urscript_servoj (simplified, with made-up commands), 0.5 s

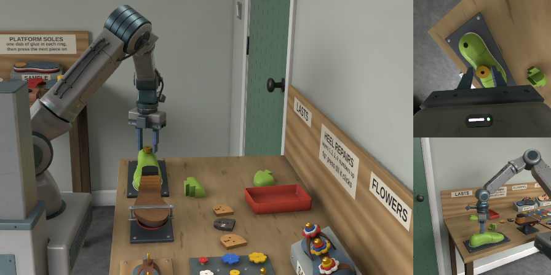R joints 70 40 52 108 -39 52 -159, 474 -252 96, 1 1 -100, -35 -94 -2, 42. Torso joints 485. Base. Camera -1253 -422 709, 95 -1 -32, 0 -100 2
servoj([1.2252, 0.6997, 0.9073, 1.8833, -0.6810, 0.9020, -2.7752])
rq_move(158)
set_torso([0.485])
set_base([0.000, 0.000, 0.0000])

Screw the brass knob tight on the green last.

servoj([1.2039, 0.6823, 0.8756, 1.8868, -0.6595, 0.8866, -2.6723])
rq_move(211)
set_base([0.000, 0.000, 0.0002])
